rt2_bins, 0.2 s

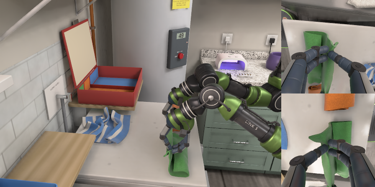R 540 -95 98, 17 -1 -99, -99 1 -17, 0, tips 0 -8 142, 12 8 144, -12 6 144. L 543 76 98, 17 0 -99, 99 -1 17, 0, tips 0 8 143, 12 -7 144, -12 -7 145. Base. Camera 575 778 628, 10 -90 -42, -99 -12 1

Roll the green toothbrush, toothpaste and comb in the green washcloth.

0 127 128 131 128 128 128 255 128 128 128 128 128 128 128 128 128 127 128 131 128 128 128 255 128 128 128 128 128 128 128 129 128 128 128 128
